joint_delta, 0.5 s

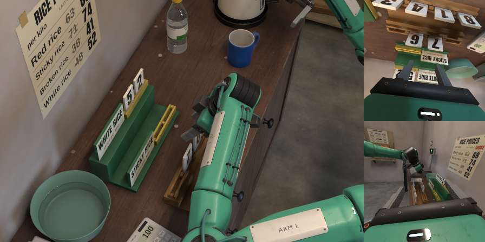R joints 9 34 22 129 -68 76 -49, 444 -255 309, 32 95 -7, 92 -29 28, 110. L joints 78 34 -77 122 53 -95 79, 560 88 179, 53 -3 -85, 6 100 0, 60. Torso joints 599. Camera 306 908 1316, 20 -58 -79, -95 -33 0

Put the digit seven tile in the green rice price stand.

R500500500500499500500500 L467553472544470529510500
